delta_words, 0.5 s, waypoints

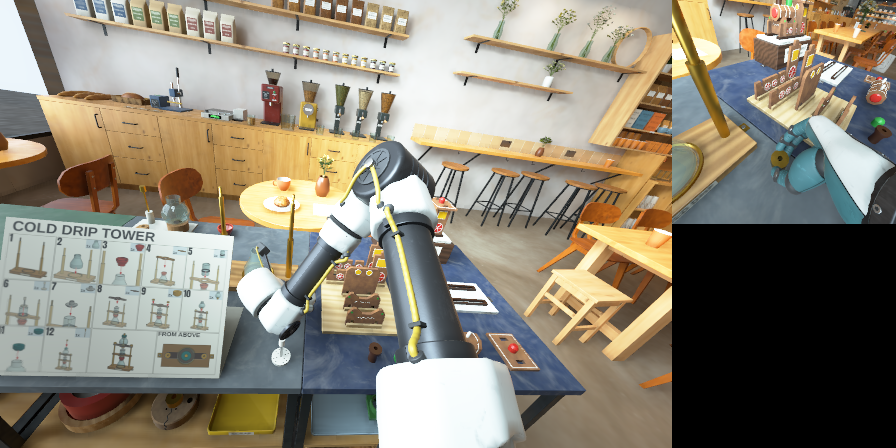R -43 517 489, -20 88 44, 91 -1 42, 22, tips 15 28 124, 24 65 125, 7 65 124, -10 43 56, -22 42 51. Base. Head -57 23. Camera 1324, 7 47 88, 99 -15 0

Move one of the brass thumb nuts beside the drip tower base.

R left 1 down 27 away 1 close 15t502519494i498489496m499491496r500500500l501500500 B500500500 E500500
